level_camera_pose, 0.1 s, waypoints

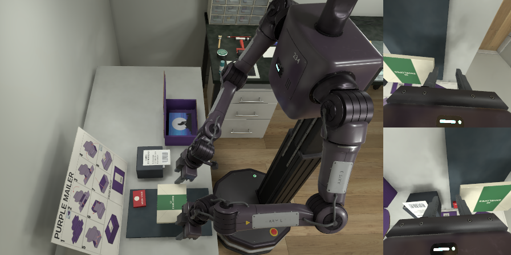R 3 1054 570, -41 91 0, 4 2 -100, 44. L 14 1052 353, -40 92 -3, 6 -1 -100, 43. Base. Camera 1157, 4 79 61, 100 -5 0
R501764392459591500504502400044 L503763338460592497506499400043 B500500500

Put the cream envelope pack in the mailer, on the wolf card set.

R501763391459591499504500400045 L504763340460591498504500400045
